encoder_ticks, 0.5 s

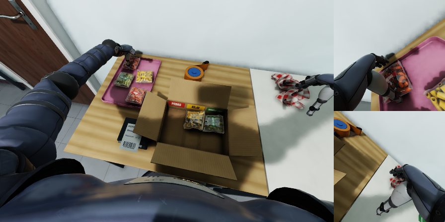R joints -14 140 -28 118 13 1 120, 450 -449 218, 0 0 -100, 100 0 0, 96, tips 15 -12 123, 21 106 124, 4 106 125, -13 107 122, -28 104 102. L joints 64 28 -68 39 63 -32 7, 778 314 45, 17 -1 -99, -98 8 -17, 96, tips 15 11 123, 21 -104 124, 4 -104 125, -13 -105 121, -28 -104 103. Torso joints 693. Base. Head 7 60. Camera 116 8 607, 49 6 -87, 12 -99 0
1893,3644,1729,3391,2191,2062,3415,96,15,-12,123,21,106,124,4,106,125,-13,107,122,-28,104,102,2778,2372,1278,2494,2766,1686,2132,96,15,11,123,21,-104,124,4,-104,125,-13,-105,121,-28,-104,103,693,0,0,2048,2127,2732

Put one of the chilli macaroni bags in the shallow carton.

1893,3644,1729,3391,2191,2062,3416,96,15,-12,123,21,106,124,4,106,125,-13,107,122,-28,104,102,2770,2358,1283,2466,2776,1703,2110,96,15,9,124,21,-101,125,4,-102,125,-13,-102,121,-28,-102,104,693,0,0,2048,2126,2732
